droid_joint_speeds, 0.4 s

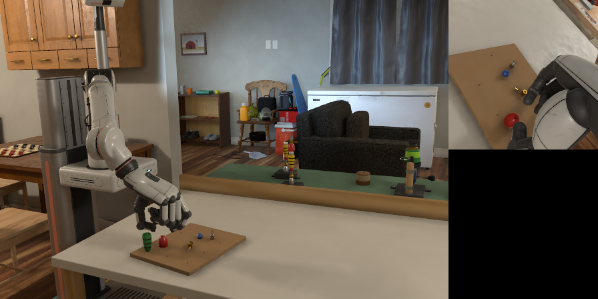R joints 46 54 61 22 68 -106, 657 -438 54, -1 0 -100, 93 36 -1, 20, tips 24 37 154, 24 96 157, 9 62 105, -14 57 94, -30 55 85. Torso joints 522. Base. Camera 1377 -1389 535, -47 86 -21, 88 47 -3

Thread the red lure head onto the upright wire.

[0.00, 0.09, 0.03, 0.09, -0.11, -0.06, 0.85, 0.000, 0.000, 0.000, 0.000, 0.000, 0.000, 0.000, 0.000, 0.000, 0.000, 0.000, 0.000, 0.000, 0.000, 0.000, 0.000, 0.000, 0.000, 0.000]
